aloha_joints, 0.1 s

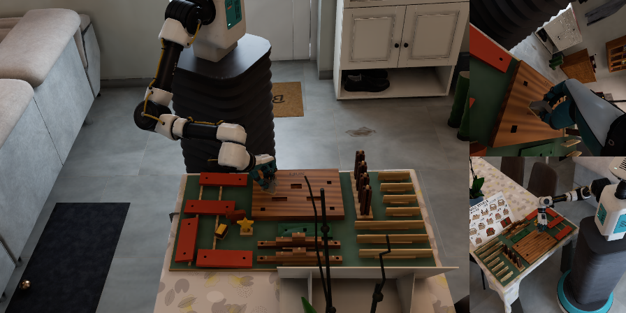R joints -4 44 105 83 -77 -99, 377 -313 116, 38 7 -92, -18 98 1, 11, tips 15 34 124, 24 61 125, 6 59 125, -10 42 56, -22 41 51. Torso joints 440. Base. Camera 1034 -1261 1254, -48 58 -66, 82 57 -9
[-0.077, 0.775, 1.841, 1.444, -1.346, -1.736, 0.12, 0.015, 0.034, 0.124, 0.024, 0.061, 0.125, 0.006, 0.059, 0.125, -0.010, 0.042, 0.056, -0.022, 0.041, 0.051, 0.440, 0.000, 0.000, 0.000]

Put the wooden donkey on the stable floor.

[0.129, 0.630, 1.661, 1.380, -1.659, -1.955, 0.00, 0.016, 0.047, 0.120, 0.023, 0.054, 0.122, 0.005, 0.051, 0.122, -0.011, 0.042, 0.056, -0.021, 0.040, 0.051, 0.440, 0.000, 0.000, 0.000]
